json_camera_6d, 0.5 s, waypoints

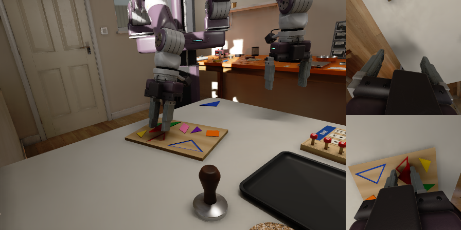R -37 28 591, -13 98 14, -82 -19 54, 34. L 344 -95 647, 7 93 36, -100 9 -4, 94. Camera 277, -8 -93 -35
{"right": {"position": [-0.037, 0.028, 0.591], "rotation": [-0.560, 0.039, -0.827, -0.818, -0.185, 0.545], "gripper": 0.034}, "left": {"position": [0.344, -0.095, 0.647], "rotation": [0.067, 0.352, -0.933, -0.995, 0.093, -0.036], "gripper": 0.094}}

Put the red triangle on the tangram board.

{"right": {"position": [-0.045, 0.049, 0.582], "rotation": [-0.689, -0.046, -0.723, -0.702, -0.204, 0.682], "gripper": 0.030}, "left": {"position": [0.344, -0.095, 0.647], "rotation": [0.067, 0.353, -0.933, -0.995, 0.092, -0.036], "gripper": 0.094}}
